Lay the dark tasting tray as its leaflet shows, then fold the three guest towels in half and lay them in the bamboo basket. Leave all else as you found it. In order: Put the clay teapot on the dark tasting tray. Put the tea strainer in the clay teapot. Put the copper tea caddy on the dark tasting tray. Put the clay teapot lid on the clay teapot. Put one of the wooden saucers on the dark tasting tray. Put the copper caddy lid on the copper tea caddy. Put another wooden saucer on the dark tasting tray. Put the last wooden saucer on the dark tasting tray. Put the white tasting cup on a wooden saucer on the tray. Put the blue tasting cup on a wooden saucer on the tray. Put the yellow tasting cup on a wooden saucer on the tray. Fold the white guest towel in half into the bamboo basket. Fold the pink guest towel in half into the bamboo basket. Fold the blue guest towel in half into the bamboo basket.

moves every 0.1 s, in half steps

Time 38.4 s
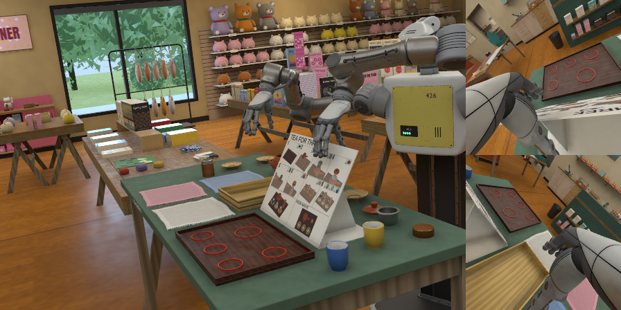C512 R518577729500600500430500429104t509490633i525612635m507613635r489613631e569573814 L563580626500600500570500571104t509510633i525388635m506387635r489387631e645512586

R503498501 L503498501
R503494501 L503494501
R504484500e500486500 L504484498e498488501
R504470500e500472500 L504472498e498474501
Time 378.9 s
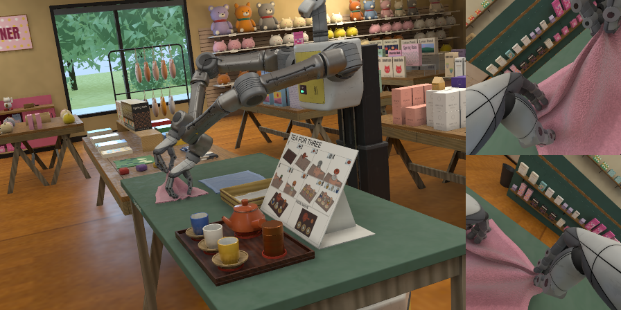C512 R409621784499600500407499462001t516533633i524548634m506551635r489551632e467515855 L427638747499600500597501526047t513482634i525417636m507420636r489428631e511536714

Rt504537483 Lt501495500m500506499r500505500
Rt504537483 L506502499t501494500i500505500m500502499r500505500
Rt504537483 L506502499i500505500r500505500
Rt504537483 L506504499t501493500i500505500m500499500r500505500
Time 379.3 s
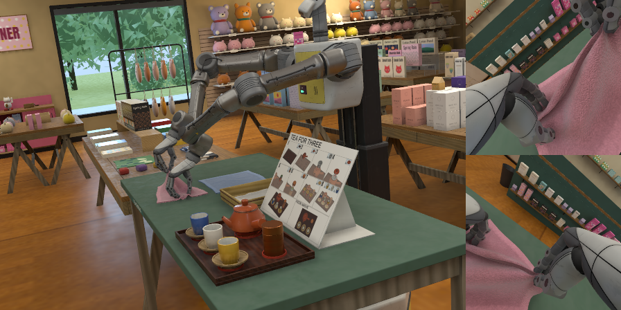C512 R409621784499600500407499462001t516533633i524548634m506551635r489551632e467515855 L427638747499600500597501526041t514480634i525422636m507423635r489433631e511536714

Rt504537483 Lt501493500i500506500r500505500
Rt504537483 Lt501497499i500507499r500505500
Rt504537483 L504504500t502484497i499509498m500504499r500492500
Rt504537483 Lt503469491i498517495m500509498r500492500
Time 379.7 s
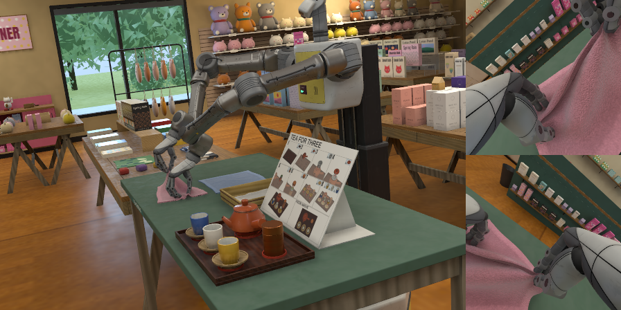C512 R409621784499600500407499462001t516533633i524548634m506551635r489551632e467515855 L427639747499600500597501526036t514476634i525425636m507423635r489437632e511536714

Rt504537483 Lt505458484i497523492m499513496
Rt504537483 Lt503468486i498520493m499511497r500499500
Rt504537483 Lt501478490i498516495m500509498r500502500
Rt504537483 Lt501478490i498517495m500508498r500503500
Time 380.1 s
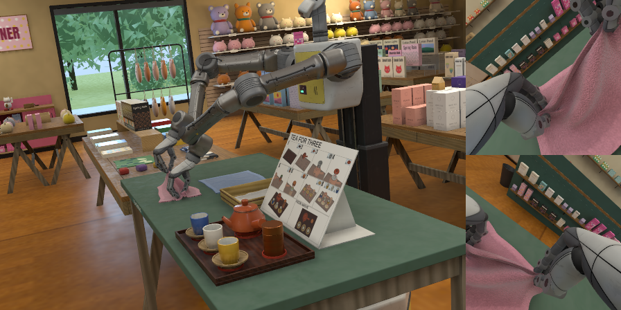C512 R409621784499600500407499462001t516533633i524548634m506551635r489551632e467515855 L427639748499600500597501526005t518454629i524434633m506431633r489431631e511536714

Rt504537483 L506502499t502477489i498518494m500509498r500504500
Rt504537483 Lt502476488i498520493m500510497r500505500
Rt504537483 Lt502475487i498521492
Rt504537483 Lt502475487m500511496r500503500
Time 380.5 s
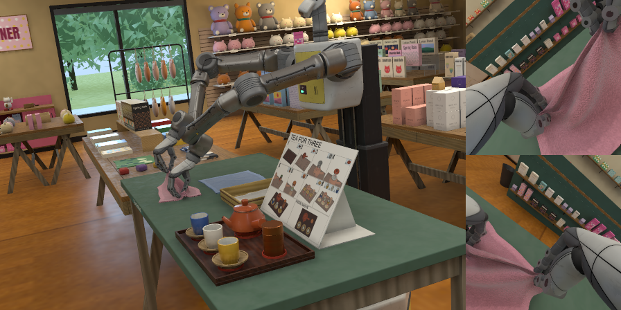C512 R409621784499600500407499462001t516533633i524548634m506551635r489551632e467515855 L427639748499600500597501526005t518454630i524435634m506433634r489435632e511536714

Rt504537483 Lt502474487i498521492r500502500
Rt504537483 Lt503474487
Rt504537483 Lt503473486i498522491m499511496
Rt504537483 Lt503473486r500501500
Rt504537483 Lt503473486r500502500
Rt504537483 Lt503473486m500511496
Rt504537483 Lt503472486
Rt504537483 Lt503472486i498523491
Rt504537483 L506502498t503472485m500512495
Rt504537483 Lt503472485
Rt504537483 L506504498t503471485i500524490m500512495r500501500
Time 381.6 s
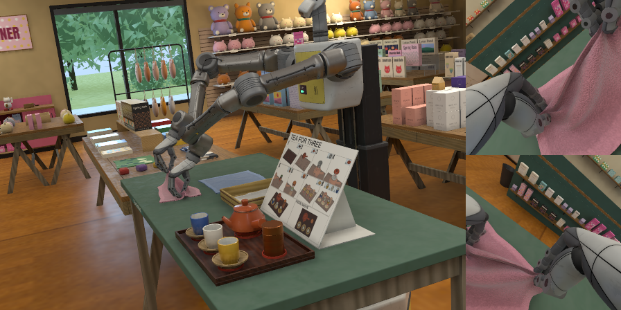C512 R409621784499600500407499462001t516533633i524548634m506551635r489551632e467515855 L427639748499600500597501526004t518454631i522435635m506434635r489439632e511536714

Rt504537483 Lt503471485
Rt504537483 Lt503471485m500512495r500502500
Rt504537483 Lt503470485i490519492m500513495
Rt504537483 Lt503470485
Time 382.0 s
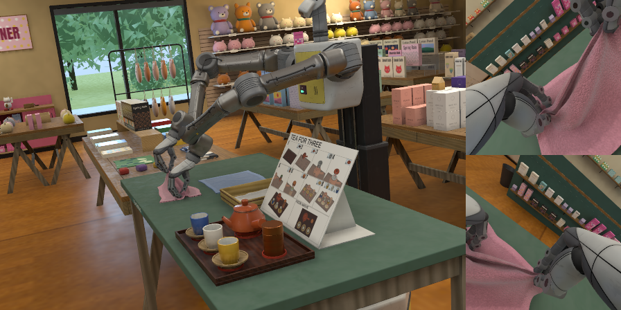C512 R409621784499600500407499462001t516533633i524548634m506551635r489551632e467515855 L427639748499600500597501526001t518454631i531439635m506434635r489441632e511536714

Rt504537483 Lt503470484i491520491
Rt504537483 Lt503470483i496524489m500513494r500502499
Rt504537483 Lt503470483i497525489
Rt504537483 Lt503470483i494524490m499513494
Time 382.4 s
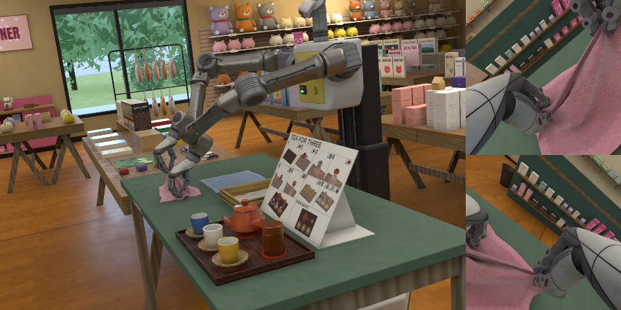C512 R409621784499600500407499462001t516533633i524548634m506551635r489551632e467515855 L427639748499600500597501526000t518454632i530438635m507435635r489442631e511536714

Rt504537483 Lt504469483r500501500
Rt504537483 Lt504469483
Rt504537483 Lt504469483i501526489
Rt504537483 Lt504469483
